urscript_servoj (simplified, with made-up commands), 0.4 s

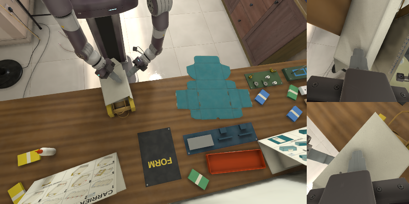R joints -16 40 35 98 -42 -34 8, 473 13 148, 40 50 -77, 79 -62 1, 0. L joints 15 55 56 72 -81 -61 88, 410 83 70, 32 -81 -50, 20 -45 87, 0. Torso joints 830. Base. Camera 875 43 907, -29 16 -94, 26 96 8
right: servoj([-0.2719, 0.6954, 0.6056, 1.7056, -0.7371, -0.5900, 0.1317])
right: rq_move(255)
left: servoj([0.2595, 0.9652, 0.9760, 1.2539, -1.4201, -1.0582, 1.5275])
left: rq_move(255)
set_torso([0.830])
set_base([0.000, 0.000, 0.0000])

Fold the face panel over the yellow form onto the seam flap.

right: servoj([-0.4051, 0.8218, 0.5516, 1.5763, -0.6343, -0.3801, 0.2079])
left: servoj([0.2596, 0.9665, 0.9754, 1.2530, -1.4213, -1.0591, 1.5283])
set_base([0.000, 0.000, 0.0002])
